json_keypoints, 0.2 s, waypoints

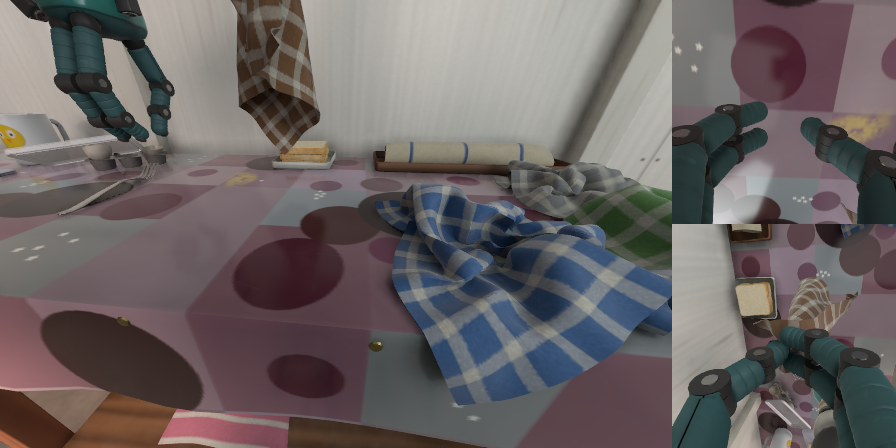R 513 98 1186, 25 -1 -97, -97 0 -25, 0, tips 0 -5 146, 12 5 147, -12 6 148. L 461 276 900, 0 -3 -100, 100 -1 0, 25, tips 0 22 145, 12 -20 147, -12 -20 147. Base. Head 6 29. Camera 185 9 925, 87 9 -48, 10 -99 0
{"right": {"points": [482.9, 99.0, 1302.2, 523.1, 97.8, 1188.8, 503.8, 97.8, 1183.7], "thumb": [0.0, -4.8, 146.4], "index": [11.5, 4.9, 146.7], "middle": [-11.5, 5.8, 147.7]}, "left": {"points": [461.1, 279.1, 1020.2, 483.1, 275.7, 900.2, 438.5, 276.1, 900.3], "thumb": [0.0, 21.5, 145.2], "index": [11.5, -20.3, 146.5], "middle": [-11.5, -20.1, 146.8]}, "base": [0.0, 0.0, 0.000], "head": [0.101, 0.499]}

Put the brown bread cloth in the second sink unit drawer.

{"right": {"points": [482.5, 99.3, 1302.6, 522.7, 98.0, 1189.1, 503.4, 98.0, 1184.0], "thumb": [0.0, 30.1, 121.2], "index": [11.5, -21.7, 131.2], "middle": [-11.5, -23.8, 130.1]}, "left": {"points": [457.0, 288.2, 1023.4, 492.5, 274.7, 905.1, 428.0, 272.9, 903.6], "thumb": [0.0, 31.2, 145.2], "index": [11.5, -30.3, 146.5], "middle": [-11.5, -31.0, 146.7]}, "head": [0.102, 0.499]}
